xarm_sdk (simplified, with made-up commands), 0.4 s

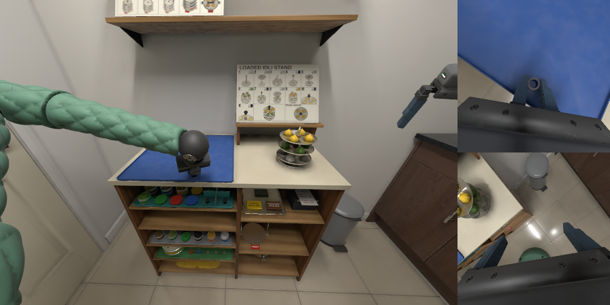R 571 -360 281, 33 -9 -94, -26 -97 0, 110. L 600 277 31, 47 33 -82, 57 -82 0, 21. Base. Camera 146 20 398, 85 20 -49, 23 -97 0
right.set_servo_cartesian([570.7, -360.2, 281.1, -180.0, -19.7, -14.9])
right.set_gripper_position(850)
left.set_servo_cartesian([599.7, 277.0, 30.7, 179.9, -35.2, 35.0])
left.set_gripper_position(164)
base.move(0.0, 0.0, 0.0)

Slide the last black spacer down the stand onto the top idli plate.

right.set_servo_cartesian([571.2, -360.2, 280.8, -180.0, -19.8, -14.9])
left.set_servo_cartesian([602.6, 273.8, 57.3, 179.9, -35.1, 35.0])
left.set_gripper_position(0)
